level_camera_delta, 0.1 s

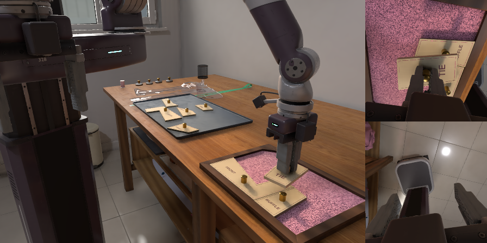R -194 104 346, 0 100 0, -62 0 -78, 94. L 227 301 522, 0 100 1, -90 0 -43, 13. Base. Camera 380, -1 34 94, 100 3 0

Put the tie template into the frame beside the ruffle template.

R500500500 L508505444499518500487 B500500500
